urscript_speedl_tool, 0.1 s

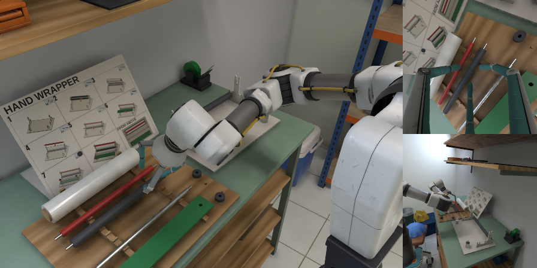R -132 677 681, -39 86 34, 66 52 -55, 55, tips 0 -34 200, 29 17 200, -29 17 199. Base. Camera 1616, 1 62 79, 100 -1 0

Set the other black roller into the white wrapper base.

speedl(in_tool([-0.178, 0.043, -0.017, 0.00, 0.00, 0.00]), a=5)
rq_move(176)
set_thumb([0.000, 0.000, 0.000])
set_index([0.000, 0.000, 0.000])
set_middle([0.000, 0.000, 0.000])
set_base([0.000, 0.000, 0.00])
